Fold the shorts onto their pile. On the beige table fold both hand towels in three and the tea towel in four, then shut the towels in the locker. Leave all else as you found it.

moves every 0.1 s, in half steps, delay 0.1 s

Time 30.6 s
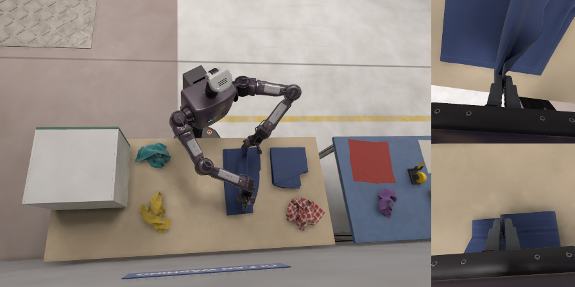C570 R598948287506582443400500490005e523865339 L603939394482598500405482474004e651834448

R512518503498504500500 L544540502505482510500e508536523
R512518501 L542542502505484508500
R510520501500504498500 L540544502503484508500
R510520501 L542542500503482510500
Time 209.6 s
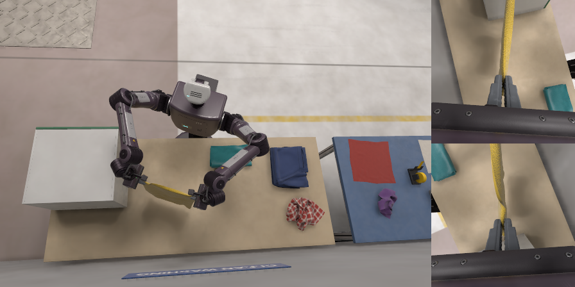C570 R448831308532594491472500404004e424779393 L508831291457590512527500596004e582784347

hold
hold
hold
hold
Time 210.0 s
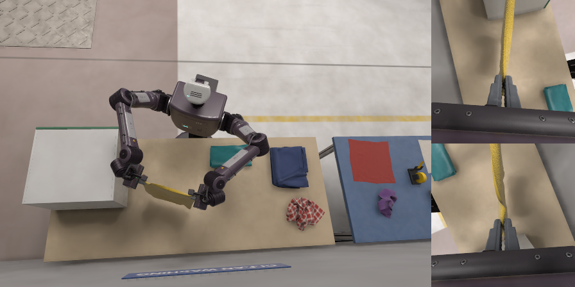C570 R448831308532594491472500404004e424779393 L508831291457590512527500596004e582784347

hold
hold
hold
hold
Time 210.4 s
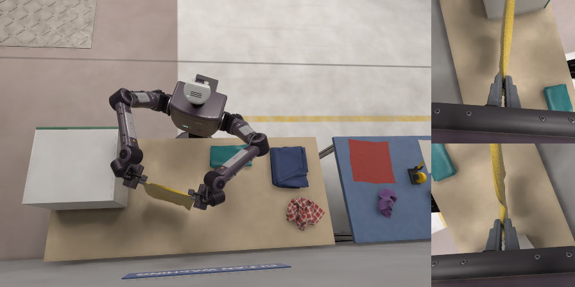C570 R448831308532594491472500404004e424779393 L508831291457590512527500596004e582784347

hold
hold
hold
hold
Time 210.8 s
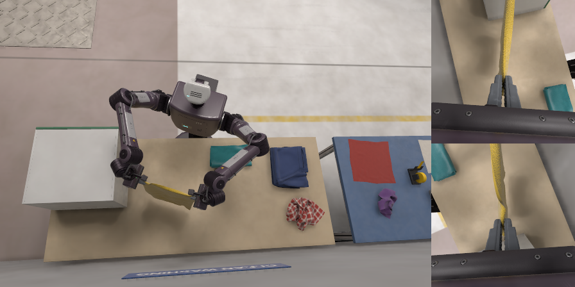C570 R448831308532594491472500404004e424779393 L508831291457590512527500596004e582784347

hold
B500502501
B500508506
B499518513
B498529521
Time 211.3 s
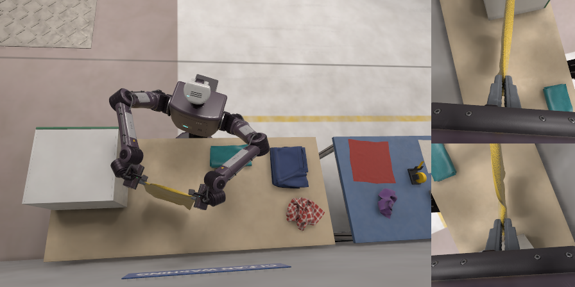C570 R449831307532594491473500404004e425779392 L509831291458590512527500596004e584784347

B497538528
B496546534
B496552539
B495556541
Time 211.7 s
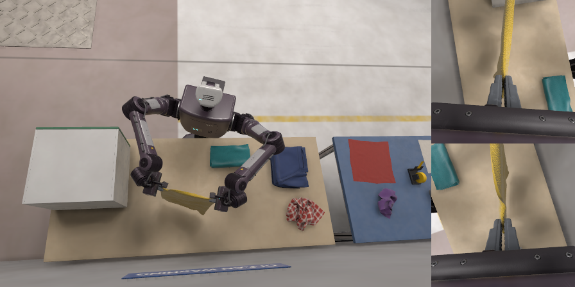C570 R475831299532594494481500402004e444779382 L536831287457590508519500598004e606784351

B495557542
B495556542
B496553540
B496548536
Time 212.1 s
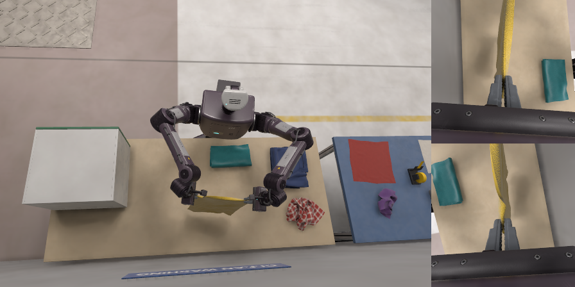C570 R517831291533594498493500400004e475779370 L579831287456590503506500600004e639784358

B496542532
B497534526
B499525518
B499514510
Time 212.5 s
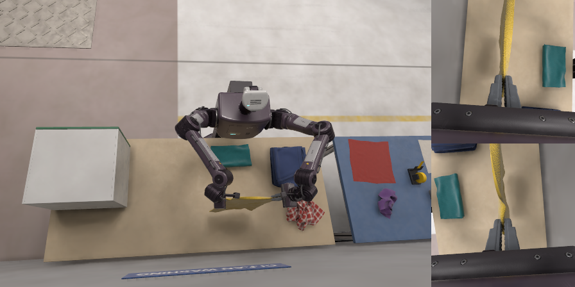C570 R550831289532595501503500400004e499779363 L612831291455589498496500600004e664784368

hold
hold
hold
hold
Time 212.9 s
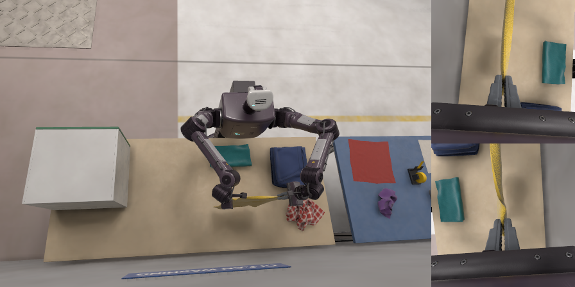C570 R555831288533594502505500400004e504779362 L617831292456590498495500600004e668784369

hold
hold
hold
hold
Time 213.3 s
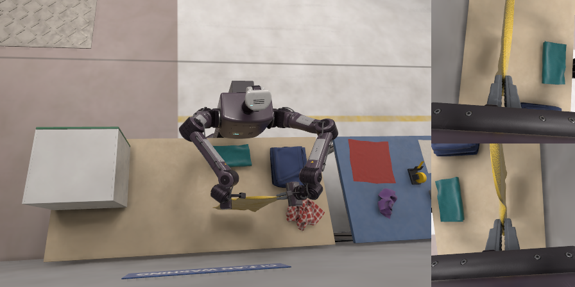C570 R555831288533594502505500400004e504779361 L617831292456590498495500600004e668784369

hold
hold
R498500504
R500500500 L500500500
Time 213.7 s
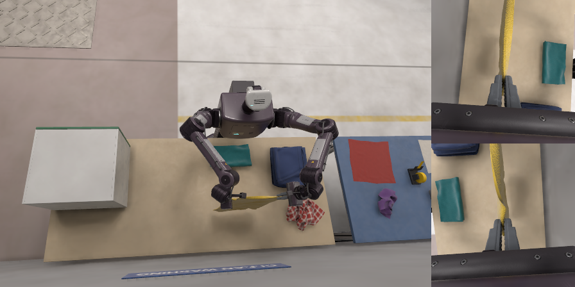C570 R555831288533594502505500400004e504779361 L617831292456590498495500600004e668784370

R498500478 L500500478
R494502456 L496502454
R493508448 L493508446
R492510455 L493512450
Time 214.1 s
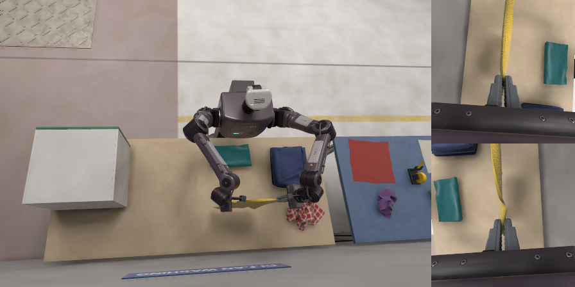C570 R554831284533594502505500400004e509780359 L616831287456590498495500600004e663784366

R493510467 L494512462
R494510476 L496510474498500500500
R495514484 L497512484
R495518488 L499516488
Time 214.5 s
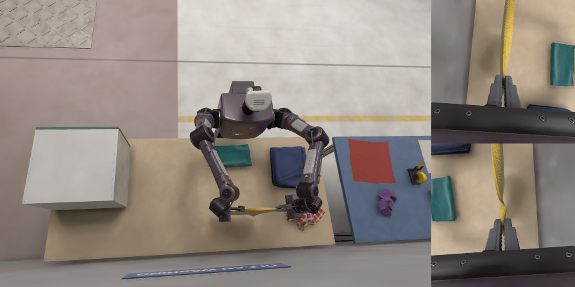C570 R553834274533594502505500400004e516783354 L615834277456590498495500600004e655786359

R497518492500502500500 L499520490500500498500
R498522496 L499522494
R496528504 L498528504
R497534514 L500534516
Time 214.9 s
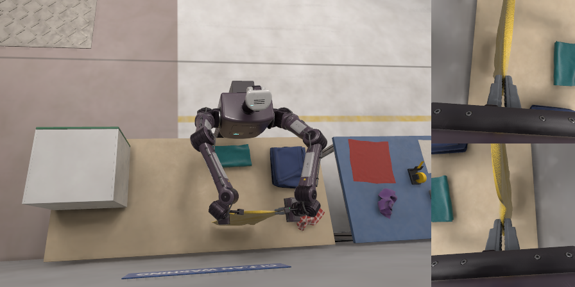C570 R553839271533594502504500400004e516785351 L615839274456590498496500600004e654788357

R498540524 L500540524
R499544530 L501544528
R499546532 L501546532
R497548534 L499548536
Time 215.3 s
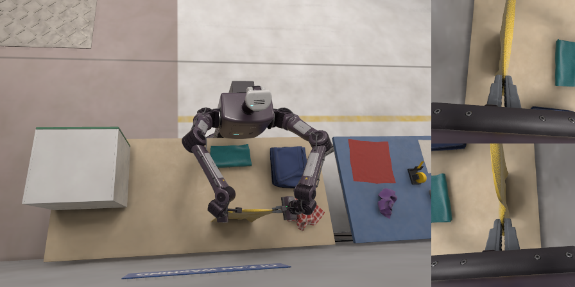C570 R552847275533594501504500400004e505788351 L615847278456590498495500600004e663792357

R498550542 L500548542
R497550549 L499550548500500500500
R497550557 L499552556
R498552560e451522515 L500552560e546526520
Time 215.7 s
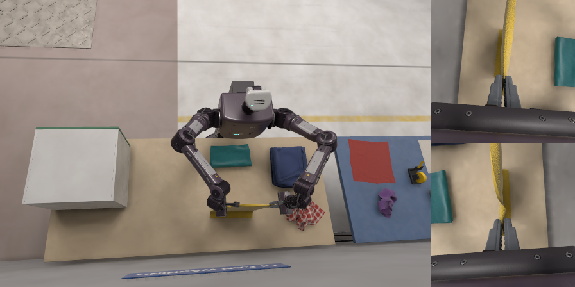C570 R552859283533594501504500400004e492793352 L614858286456590498495500600004e676798360

R498556564 L500554564
R496556567 L498556566
R496556567 L498556566
R496556565 L498556566
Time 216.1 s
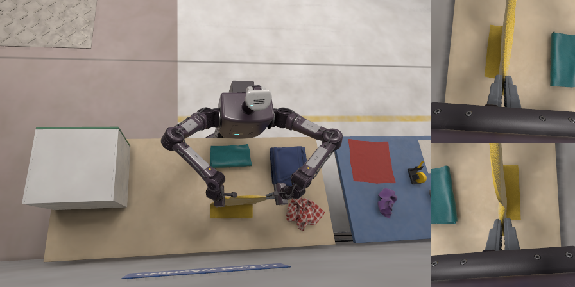C570 R551871296533594501504500400004e480799356 L614871299456590498495500600004e687805366

R496556565 L500556566
R496556565e471524513 L500556564e526524520
R498554562e477520512 L500556562
R498552560 L500554560
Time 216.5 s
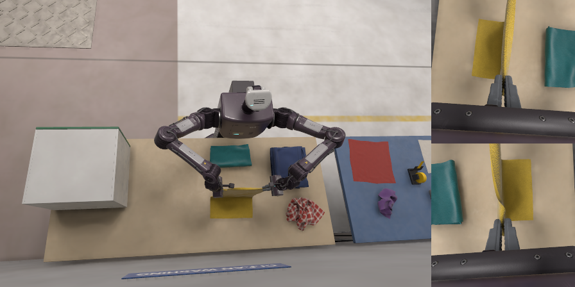C570 R551883310533594501504500400004e472806360 L613883313456590498495500600004e695812371

R497554558 L499554558
R497554557 L499552556
R497554557 L499554556
R495554557e482538504 L499554558
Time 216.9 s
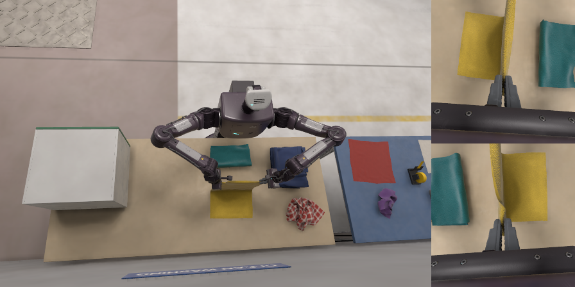C570 R550895322533594501504500400004e466811362 L612895325456590498495500600004e699818375

R495552557e482540504 L499552556
R497552558e484542503 L499552556
R497552557e486542503 L499554556
R497552557e488538503 L499554556e513536511
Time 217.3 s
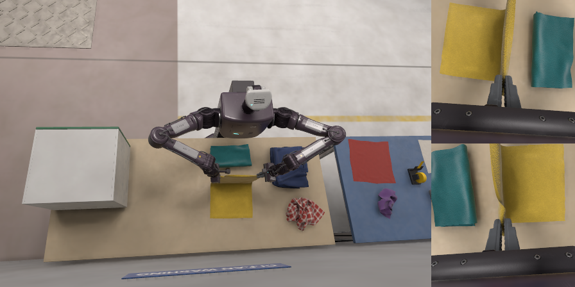C570 R550907334533594501504500400004e462820364 L612907337456590498495500600004e703824378

R497552557e488542503 L499552558e511540513
R497554557e488544505 L499552558e511542513
R497554557e491546507 L499552556e509544513
R497548553e493540507 L501550552e507540515
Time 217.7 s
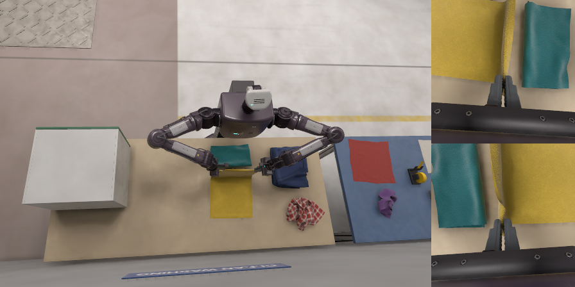C570 R549919346533594501504500400004e459829365 L611919349456590498496500600004e705832381

R497528532 L501530534e505524510
R499508512
hold
R498500500
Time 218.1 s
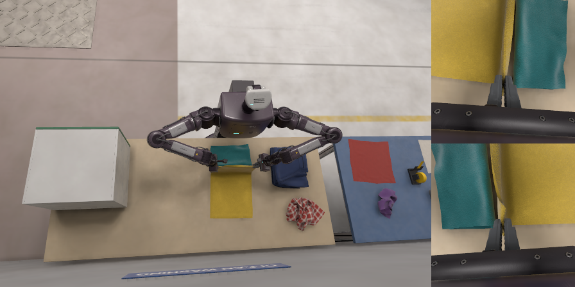C570 R549926354533594501504500400004e458835367 L611926357456590498495500600004e706838384

hold
hold
hold
hold
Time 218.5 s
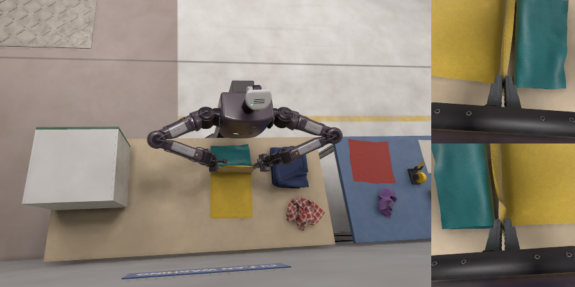C570 R549926353533594502504500400004e458835367 L611926356456590498496500600004e706838384

hold
R498514482510500501500 L498514482510500499500
R497528464522500502500 L499530464522500496500
R496534454528498501500 L498536454528500495500
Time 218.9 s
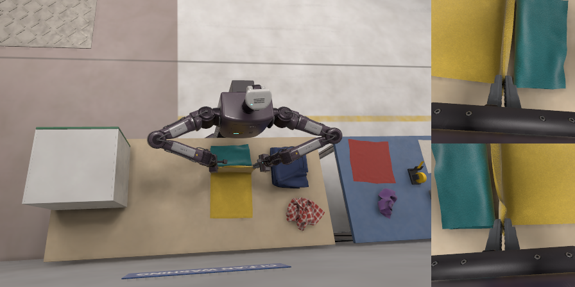C570 R549927352533594504504503400004e459835365 L611927355456590500496497600004e705838381

R496536454526498500500 L496536454528500495500
R496538460522500500500 L496538460524500498500
R497538464518500500500 L499538466520500500500
R497538466516500502500 L499538468516500500500
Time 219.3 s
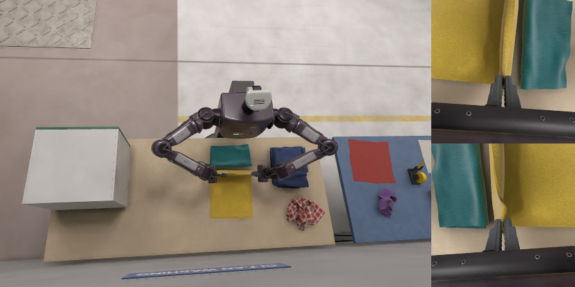C570 R548936342532592523505522403004e466836355 L610936344458589518496478597004e697839365

R499540466516500502500 L499540466516500500500
R499542464518500500500 L499542464518500500500
R497542466518500500500 L499542466516500500500e452520454
R495540472516500500500 L497540472516500498500e450520461
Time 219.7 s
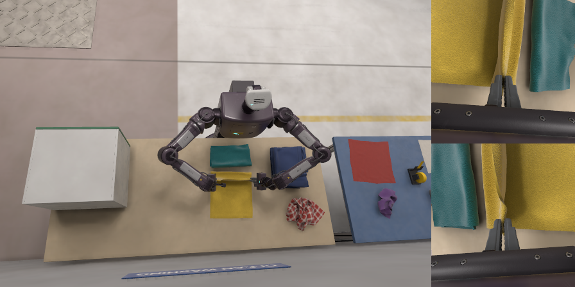C570 R548945334531588535504535406004e475841346 L610945336458585530496465594004e689843356

R496536478514500501500 L498536478516500498500e450524464
R496534482514500501500 L498534482514500501500e450524464
R496534482514500501500 L498534484514500501500
R498534484514500501500 L499534486514500501500
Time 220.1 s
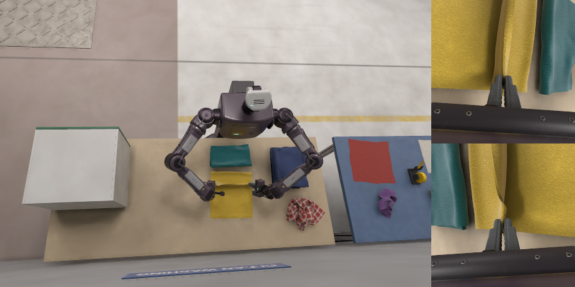C570 R547953328531584545504546411004e484846339 L609953331457581540496454589004e679848348

R497530488514500501500 L499532488514500499500
R497518494508500501500 L499518494508500499500
hold
hold
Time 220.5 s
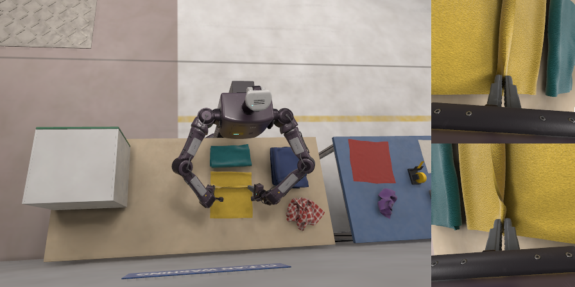C570 R547960325531579553504554416004e493851335 L609960327457577548496446584004e670853344

hold
hold
hold
R500498500502500500510 L502498498502500500510
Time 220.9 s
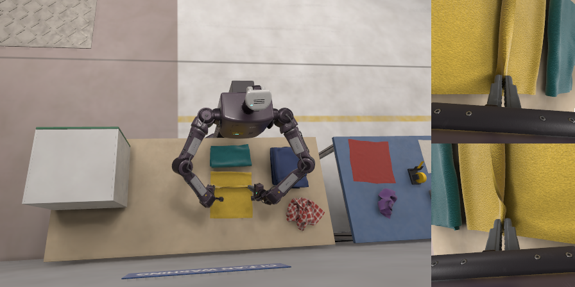C570 R547960325531580552504554416004e493851335 L609960328457577547496446584004e670853344

R500498498500500500515 L502498496502500500516
R499496494 L501498494
R499496488498500500517 L501496490498500498518
R500496478498500500500 L502496480496500498500
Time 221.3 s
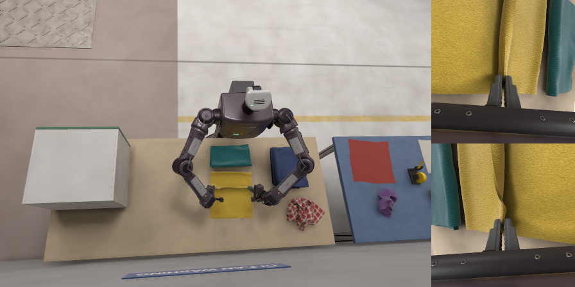C570 R547960324531580552504554416006e494851335 L609960326457577548496446584004e669853343

R503496470496500500503 L501496470494500501520
R502494462494500501500 L500496462
R502492458494500501503 L500494458494502499523
R502488456490498503500e529486489 L500486456489502495500
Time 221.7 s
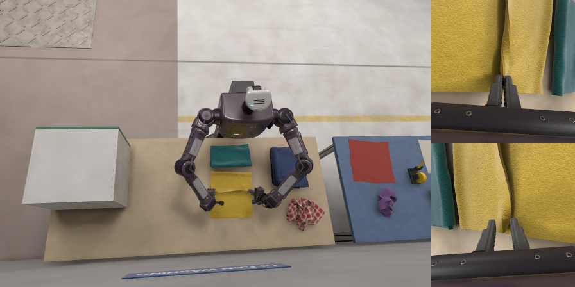C570 R547959317531581550504551414023e497851334 L610959320457578545496448586009e666853342

R500480456484498505503e519474490 L502478456483504492507
R502464454478498506500e504466496 L504466453479504490500
R501454452476498506504e498466496 L501454452477504488503
R501458450477496508500 L501458450477504488500
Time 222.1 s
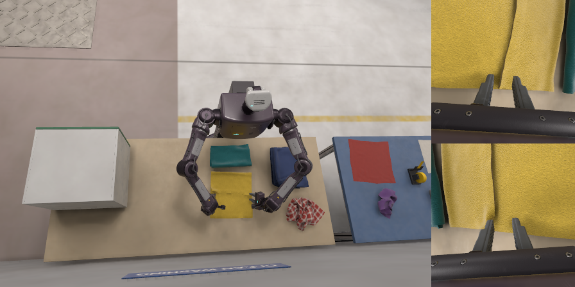C570 R548954306528587541504542409029e500845332 L610954309463585537496458591030e664848340

R501468448477496508500 L501466448479506488500
R501484448479498508500 L499484446481506486500
R499498446481498508500 L497498446481504486500
R497510446483500508500 L495510448483504488500
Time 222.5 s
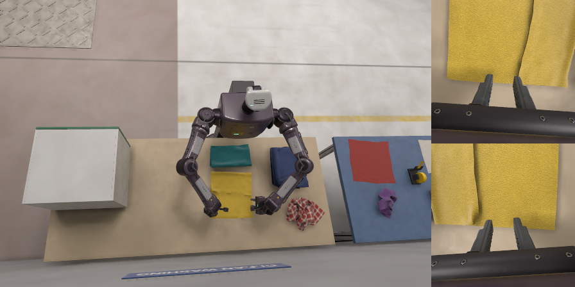C570 R548948294522594526504526404033e500840332 L611948297473593524496474597033e660841338

R495518448483500508503e531524491 L495518448483504488504
R495528450481500510500 L493528448483504488500
R494534454483500508500 L494532452483502490500
R495522472490500505500 L497522472489502493500
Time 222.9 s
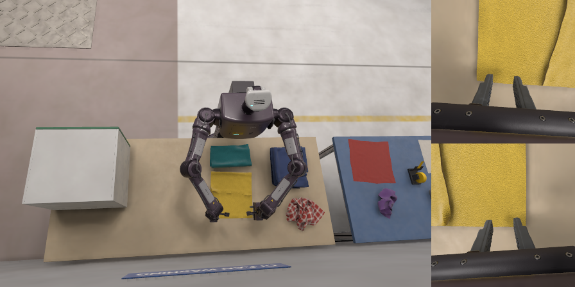C570 R548952282516598514503513401033e506843330 L609952285483598513497487599033e650843336

R497506492496500502500
L500498504
hold
hold
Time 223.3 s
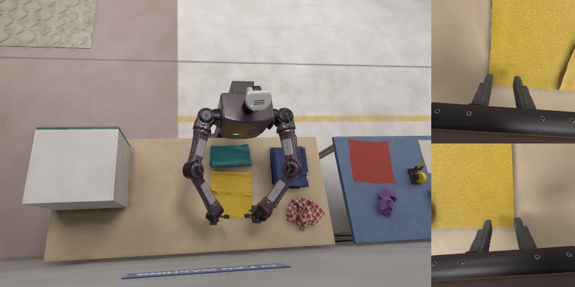C570 R547955278514599509503509400036e508845330 L609955281486599508498491600037e646845335

hold
hold
hold
L502500504
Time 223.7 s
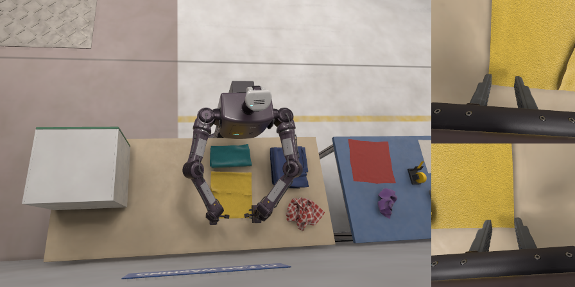C570 R547955278514599509503509400036e508845330 L609955281486599508498491600037e646846335

L502500502
hold
hold
hold
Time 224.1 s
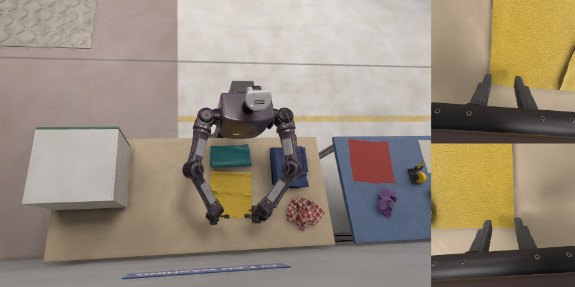C570 R547955278514599509503509400036e508845330 L609955280486599508498491600037e646846335

R500516502 L500516500e480532502
R498532502 L500532496e466552503
R498536502 L500536496
R498528500e520538502 L502528496
